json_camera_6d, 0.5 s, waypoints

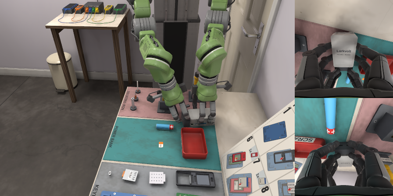R 131 65 863, 39 72 57, -7 -59 80, 20, tips 18 -18 147, 18 18 146, -18 20 146, -18 -16 146. L 210 62 872, 3 80 60, 7 60 -80, 51, tips 19 34 146, 18 -34 146, -18 -34 146, -18 34 146. Base. Camera 1440, -3 -80 -61
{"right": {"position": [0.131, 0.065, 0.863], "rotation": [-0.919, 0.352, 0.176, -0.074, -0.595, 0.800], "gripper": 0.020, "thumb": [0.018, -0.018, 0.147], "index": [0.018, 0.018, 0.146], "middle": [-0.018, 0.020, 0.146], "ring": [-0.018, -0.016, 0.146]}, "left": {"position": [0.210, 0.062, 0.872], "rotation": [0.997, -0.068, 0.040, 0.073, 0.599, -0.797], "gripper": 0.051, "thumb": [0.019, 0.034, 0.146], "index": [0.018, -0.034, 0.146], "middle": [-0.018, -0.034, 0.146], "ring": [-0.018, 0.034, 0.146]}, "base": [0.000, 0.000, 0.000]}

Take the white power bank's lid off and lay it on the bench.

{"right": {"position": [0.130, 0.076, 0.876], "rotation": [-0.928, 0.326, 0.179, -0.058, -0.602, 0.796], "gripper": 0.020, "thumb": [0.018, -0.018, 0.147], "index": [0.018, 0.018, 0.147], "middle": [-0.018, 0.016, 0.149], "ring": [-0.018, -0.022, 0.148]}, "left": {"position": [0.210, 0.056, 0.866], "rotation": [0.998, -0.060, 0.037, 0.066, 0.602, -0.796], "gripper": 0.037, "thumb": [0.019, -0.011, 0.124], "index": [0.018, 0.024, 0.111], "middle": [-0.018, 0.024, 0.111], "ring": [-0.018, -0.024, 0.111]}, "base": [0.000, 0.000, 0.000]}
